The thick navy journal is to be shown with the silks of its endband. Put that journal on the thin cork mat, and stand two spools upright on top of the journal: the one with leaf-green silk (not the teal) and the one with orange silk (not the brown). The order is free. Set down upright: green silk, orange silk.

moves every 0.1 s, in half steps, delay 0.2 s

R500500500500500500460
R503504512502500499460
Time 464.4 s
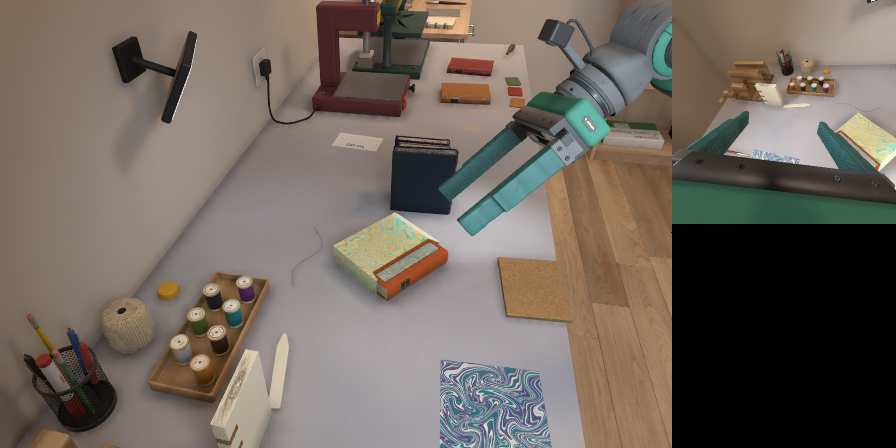C538 R534588371426564481504534594128e669593389

R510508531503500496460
R518516556504502494460
R524522582507502492463
R530528599509502491500
R533528604511504490500
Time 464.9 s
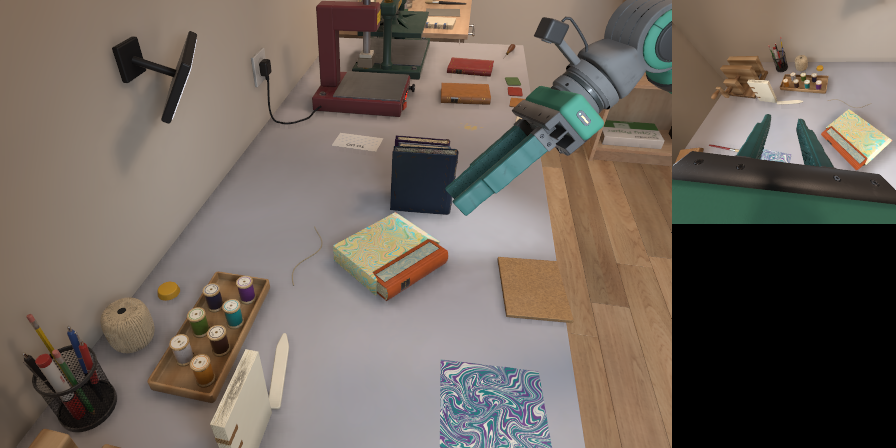C538 R537590380428567483506531595039e671593388

R533528604511504490500
R533528604511504490500
R533530606511504490500
R533530606510504489500
R533528604510504489500
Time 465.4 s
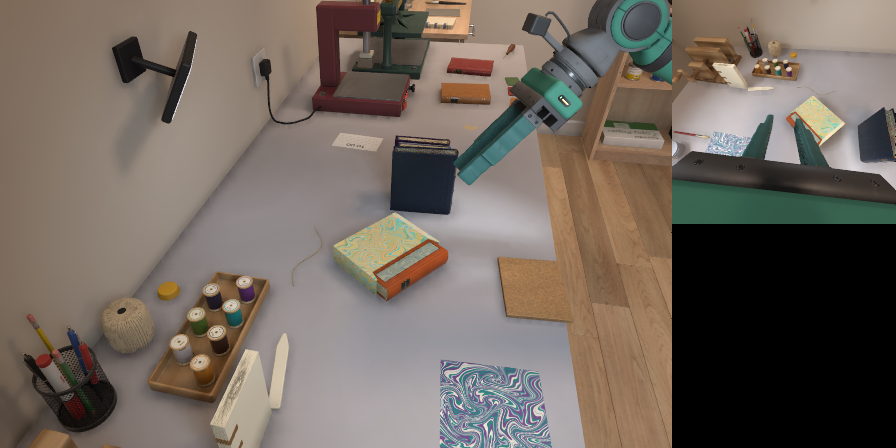C538 R546598409433574491511521597039e676589388

R533528604513504489500
R533528606513504489500
R533528606511504490500
R533528604511504490500
R531528605513504489500
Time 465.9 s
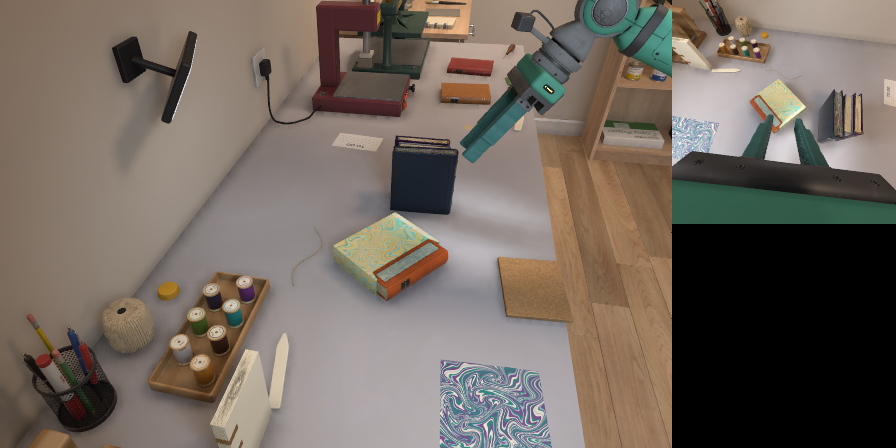C538 R555606438441581500515511598039e675583390

R528526595511504490500e474486510
R522524578509504491500
R509524556
R498524532505502497500
R491520513
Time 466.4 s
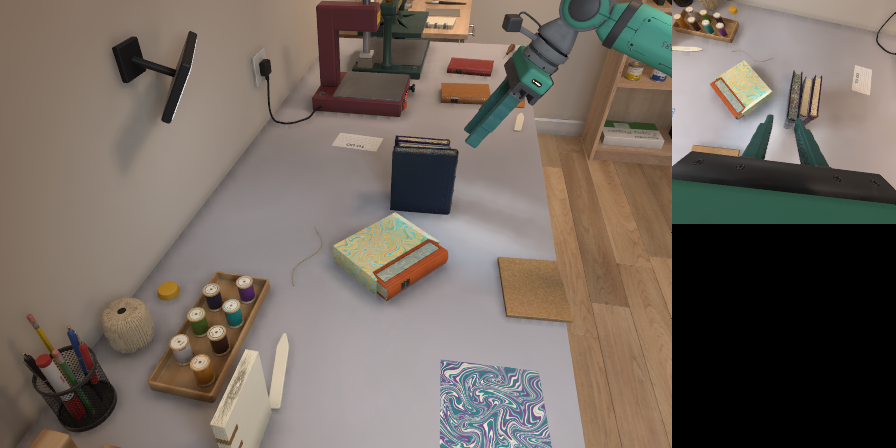C538 R563614463448585508518501598039e669579393

R495508504
hold
hold
R504498498
R498500496
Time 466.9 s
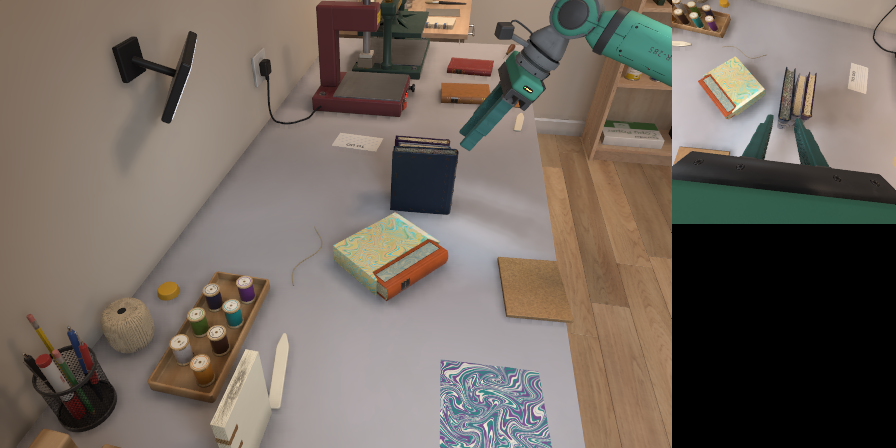C538 R563617466448585510519500598039e666579394

R495500498
R490498498
R491498495
R497500499
R505500502
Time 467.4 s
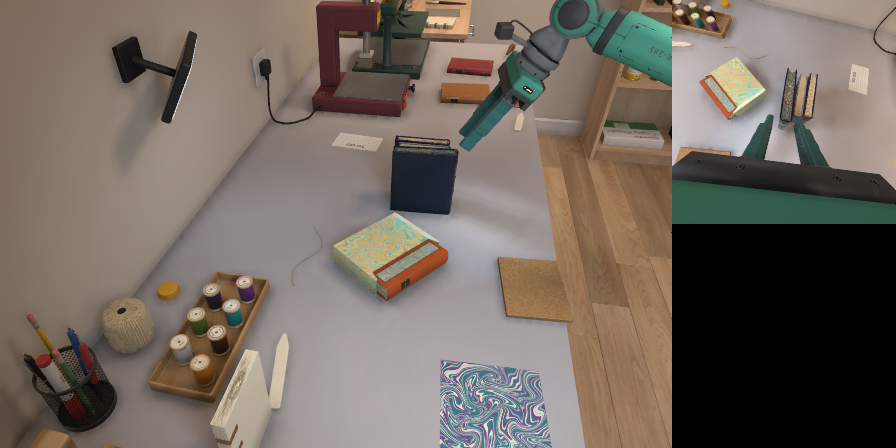C538 R561617465448585510518500598039e666579394

hold
R501500502
R495508504
R488524508
R480534510
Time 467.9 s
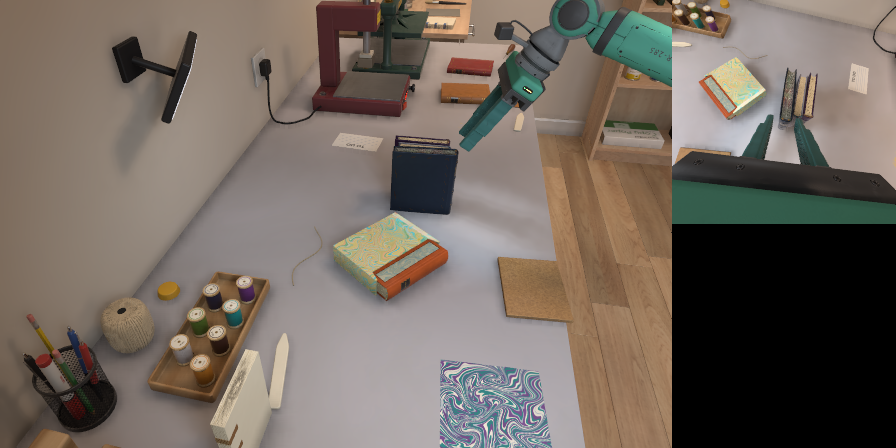C538 R561617466448585510519500598039e666579393

R478536506
R482528500
R489516492
R494506483
R495500476
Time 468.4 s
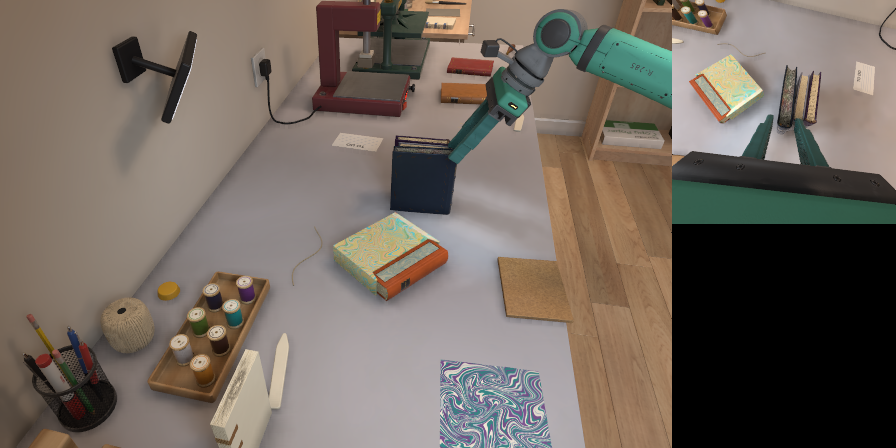C538 R557625467448585510518500598039e662582394

R488504479502498499500
R479512493506498499500
R466522503510500497500
R459528507514500498500
R457526507516500497500
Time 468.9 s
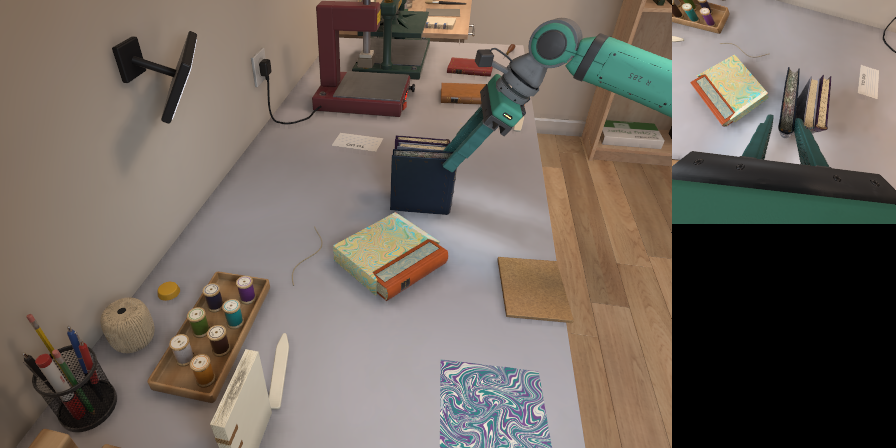C538 R553627463449585513518496598039e663584393

R460524508514500498500
R472516507511500499500
hold
R498500501
hold
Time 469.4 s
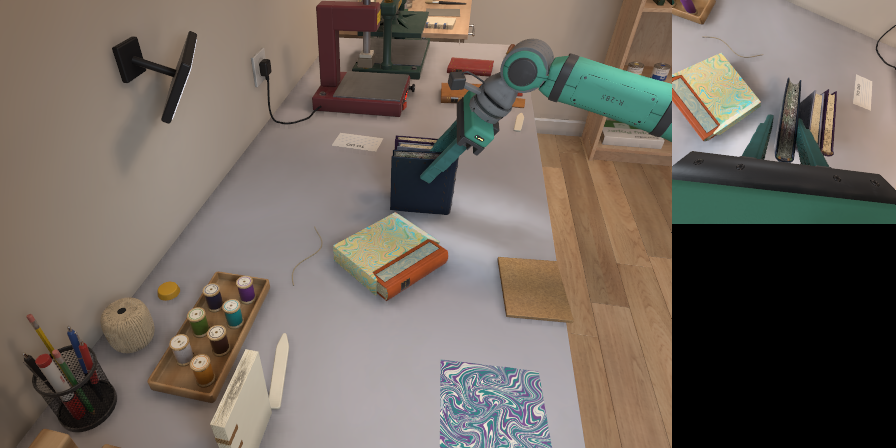C538 R543634465451584522517484597039e657587394

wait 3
R504500503
R506500504
hold
hold
R500500500500500500460
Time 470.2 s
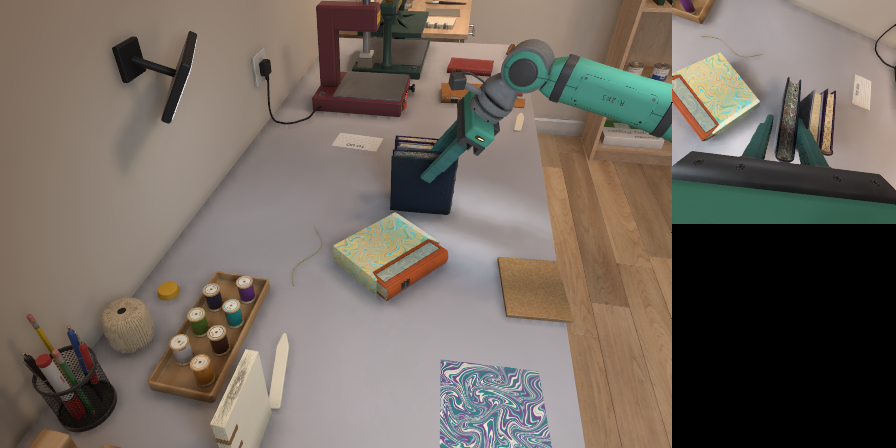C538 R544634466451584522518484597039e657587394

hold
hold
hold
hold
R500490500
R500478500
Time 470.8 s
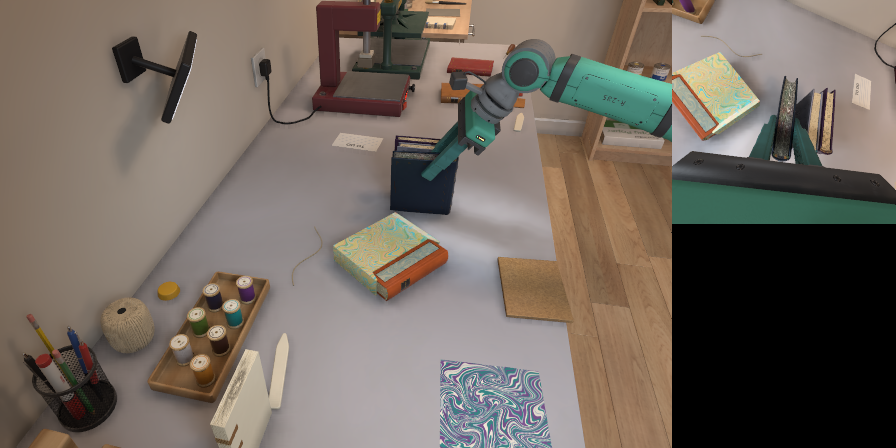C538 R544633466451584522518484597028e657587394

R500466500
R500464500
R500476500
R500490500
R500496500
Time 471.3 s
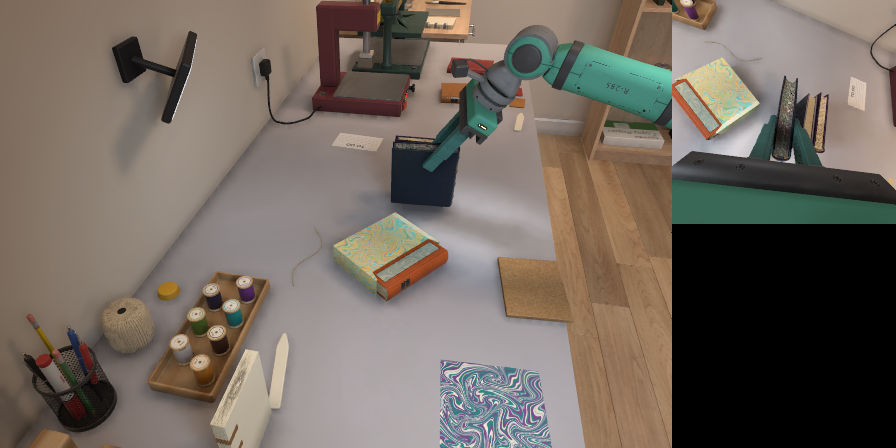C538 R544627466451584522518484597028e657583394

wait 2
R507490492496500502500
R516480483490500503500
R529468468482500504500
R540460454473500504500e527496496
R549456445469500504500
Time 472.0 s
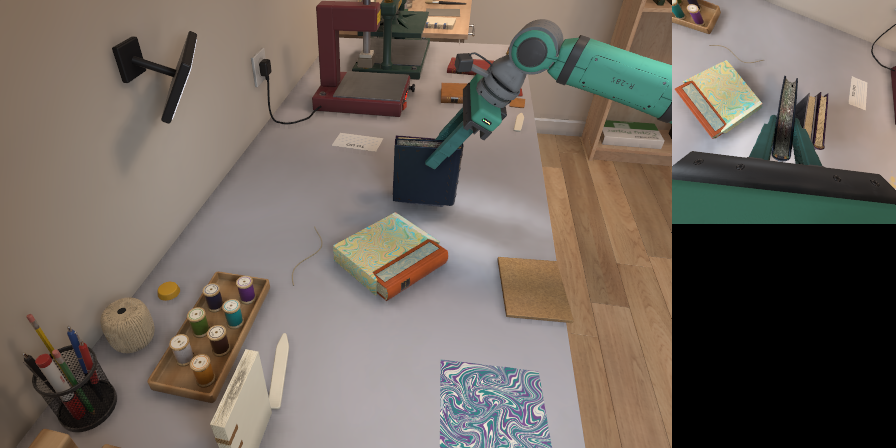C538 R546625464450584519518488598028e659583394

R550462438467498505500
R555468434466498508500
R555476429466500508500
R557488426465500506500
R557498421463498507500
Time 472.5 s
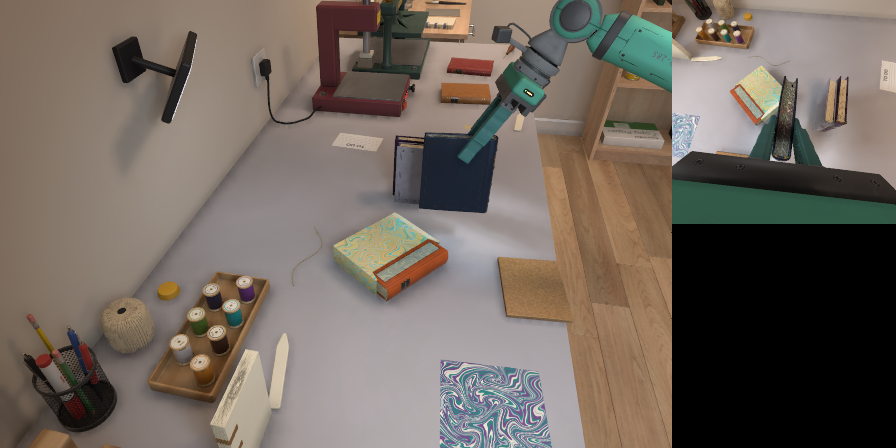C538 R559615448446584494517518597028e668582392

R557510424463498507500
R553522426465498506500
R549534432463500507500
R548542439463500507500
R545552445463498507500
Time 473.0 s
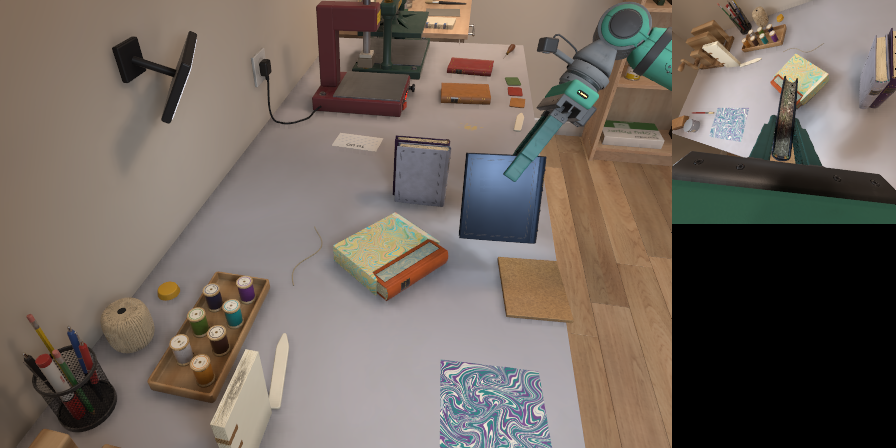C538 R574616428441574468515549586028e681592385

R540560450465498506500e507566463
R533564458467500505500
R526562467471500505500
R519554480479498503500
R510542489
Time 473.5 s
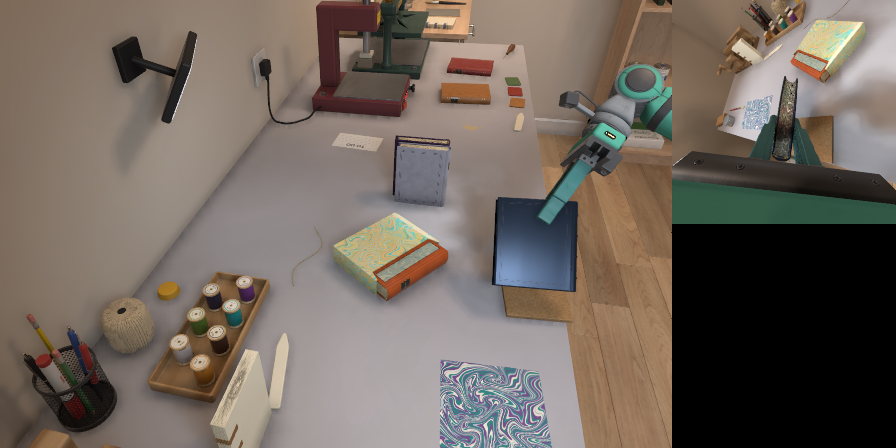C538 R585631414437557446511575566028e685609375

R503524496496500500500
R500508500
hold
hold
R499502498502500499540
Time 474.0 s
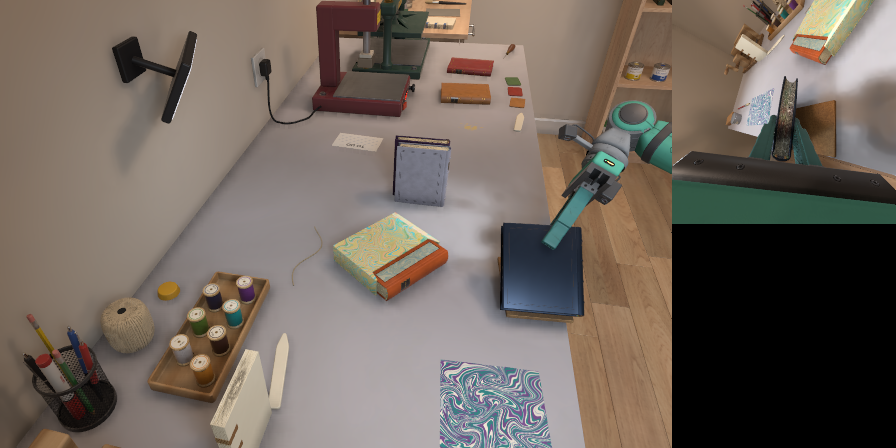C538 R588641411437550440509581558028e684615372

R499502498502500499540
R500502500500500500540
R500502500500500500540
R499500498503500501540
R499500498503500501540
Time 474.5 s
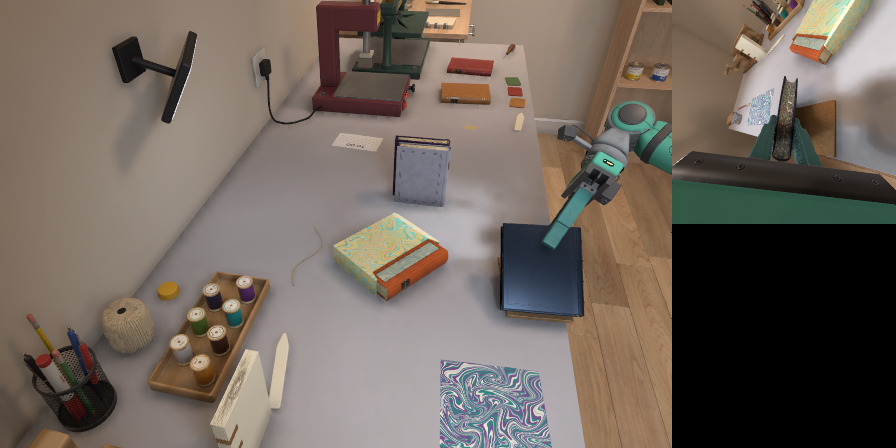C538 R588641411437549440510582557028e684615372

R500500500502500499540
R501500502500500500540
R500498500500500500540
R500498500500500500524
hold
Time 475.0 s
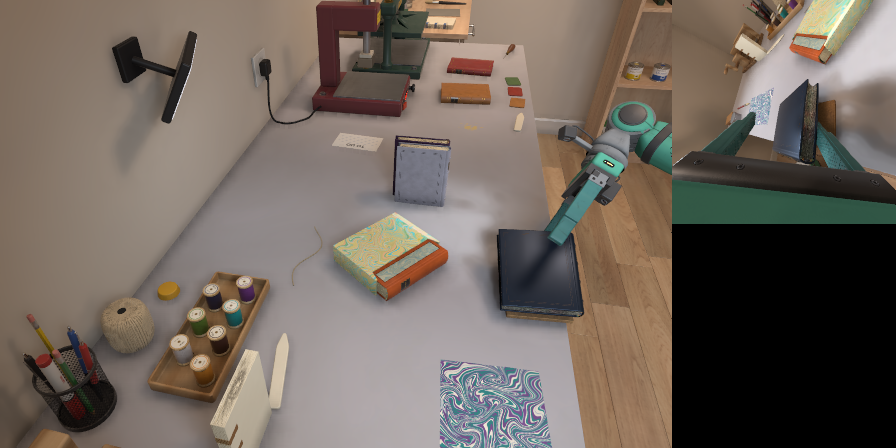C538 R588641411437550441510581558113e684615371

hold
hold
R501506506
R502514514
R502514523
R505508529
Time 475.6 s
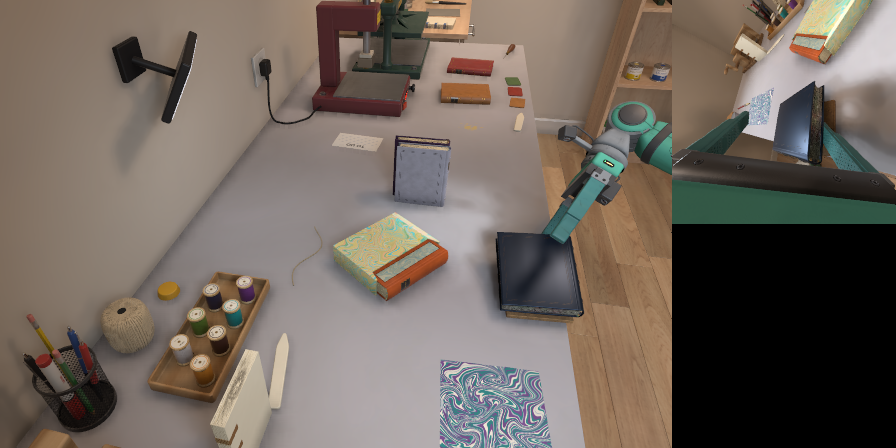C538 R588641411437550441510581558128e684615372

R504502531
R505500533
R505492533
R504480531
R504474527
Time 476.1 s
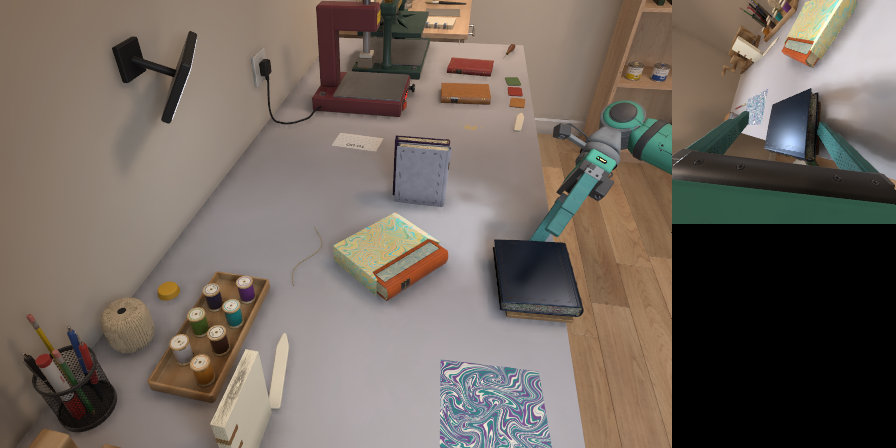C538 R589644419437549440509581557128e680611376

R503472521
R502478514
hold
hold
hold
